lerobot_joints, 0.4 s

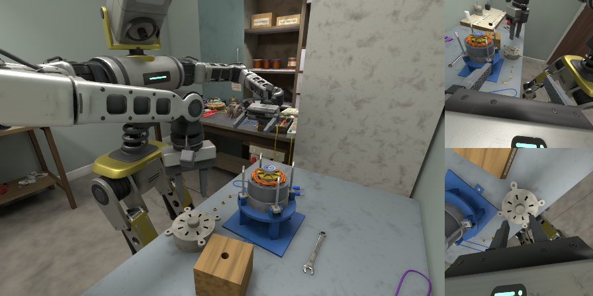R joints 100 54 -109 129 -92 78 117, 336 -186 129, 0 0 -100, -68 -73 0, 42. L joints 81 69 -99 106 -23 59 -96, 364 145 198, -18 -92 -35, -98 19 0, 110. Torso joints 417. Base. Camera 592 -540 426, -41 83 -39, 90 43 -2
{"right_j1.pos": 99.8, "right_j2.pos": 53.8, "right_j3.pos": -108.5, "right_j4.pos": 128.5, "right_j5.pos": -92.0, "right_j6.pos": 77.9, "right_j7.pos": 117.2, "right_grip.pos": 38, "left_j1.pos": 81.4, "left_j2.pos": 69.1, "left_j3.pos": -98.6, "left_j4.pos": 106.4, "left_j5.pos": -23.2, "left_j6.pos": 59.4, "left_j7.pos": -96.1, "left_grip.pos": 100, "t1.pos": 417.2, "forward.pos": 0.0, "left.pos": 0.0, "turn_left.pos": 0.0}

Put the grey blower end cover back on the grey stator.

{"right_j1.pos": 95.4, "right_j2.pos": 52.8, "right_j3.pos": -113.6, "right_j4.pos": 127.4, "right_j5.pos": -99.3, "right_j6.pos": 72.8, "right_j7.pos": 116.1, "right_grip.pos": 38, "left_j1.pos": 81.2, "left_j2.pos": 69.1, "left_j3.pos": -98.7, "left_j4.pos": 106.3, "left_j5.pos": -23.2, "left_j6.pos": 59.4, "left_j7.pos": -96.3, "left_grip.pos": 100, "t1.pos": 418.6, "forward.pos": 0.1, "left.pos": -0.1, "turn_left.pos": 0.0}
